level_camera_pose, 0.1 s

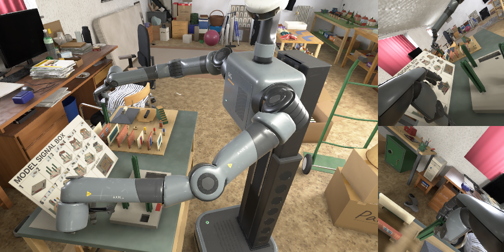R -507 660 1178, -1 100 0, -99 -1 13, 13, tips 17 31 123, 25 62 125, 6 60 125, -13 40 61. L -332 675 492, -10 96 25, 34 27 -90, 96, tips 17 13 122, 29 -106 123, 6 -107 125, -18 -107 121. Base. Camera 829, 1 57 82, 100 -1 0
R373665544499600500401499513013t500500500i500500500m500500500r500500500 L417669373490596525534527410096t500500500i500500500m500500500r500500500 B500500500

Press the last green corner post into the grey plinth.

R373663544499600500401499513000t504530487i499483494m500484493r500501497
